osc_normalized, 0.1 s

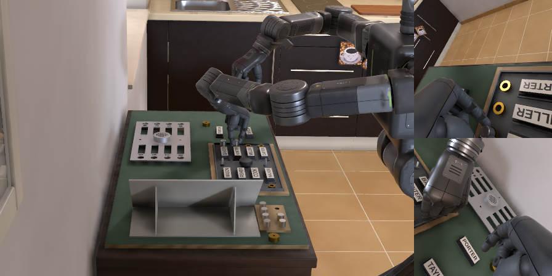R 408 -298 144, 0 0 -100, 90 43 1, 35, tips 15 12 125, 15 81 126, 6 44 74, -10 40 66, -21 39 59. L 441 -151 43, 1 -2 -100, 71 71 -1, 6, tips 15 -30 125, 16 -58 127, 6 -45 63, -10 -42 56, -22 -41 52. Base. Camera 607 1761 804, -4 -93 -37, -100 3 3

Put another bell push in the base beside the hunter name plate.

[0.000, 0.000, 0.000, 0.000, 0.000, 0.000, 0.28, 0.000, 0.000, 0.000, 0.000, 0.000, 0.000, 0.000, 0.000, 0.000, 0.000, 0.000, 0.000, 0.000, 0.000, 0.000, 0.000, 0.000, 0.000, 0.000, 0.000, 0.000, 0.88, 0.000, 0.009, 0.001, 0.000, 0.000, 0.000, 0.000, 0.000, 0.000, 0.000, 0.000, 0.000, 0.000, 0.000, 0.000, 0.000, 0.000, 0.000]
